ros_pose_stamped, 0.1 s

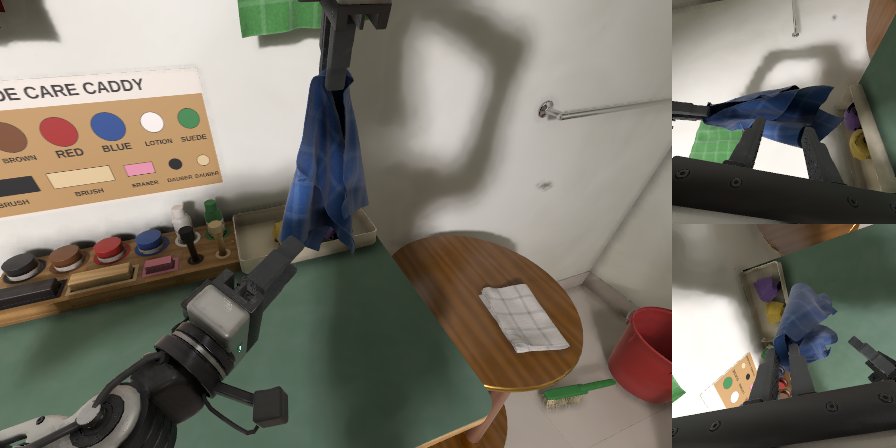R 509 -78 1184, 37 5 -93, -92 -15 -37, 13. L 409 -7 1002, 75 -66 8, 28 20 -94, 44. Base. Head -10 37. Camera 126 -15 1265, 79 -14 -60, -17 -99 0
right_pose: {position: {x: 0.5093, y: -0.0778, z: 1.1835}, orientation: {x: -0.749, y: 0.636, z: -0.125, w: 0.142}}
right_gripper: {position: 0.0131}
left_pose: {position: {x: 0.4089, y: -0.0072, z: 1.0015}, orientation: {x: -0.173, y: 0.655, z: -0.609, w: 0.413}}
left_gripper: {position: 0.0442}
base: {forward: 0.0000, left: 0.0000, turn_left: 0.000}
head: {pan: -0.173, tilt: 0.645}

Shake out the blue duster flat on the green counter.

right_pose: {position: {x: 0.5120, y: -0.0742, z: 1.1865}, orientation: {x: -0.749, y: 0.635, z: -0.125, w: 0.142}}
right_gripper: {position: 0.0102}
left_pose: {position: {x: 0.4079, y: -0.0117, z: 1.0032}, orientation: {x: -0.143, y: 0.650, z: -0.574, w: 0.477}}
head: {pan: -0.173, tilt: 0.643}
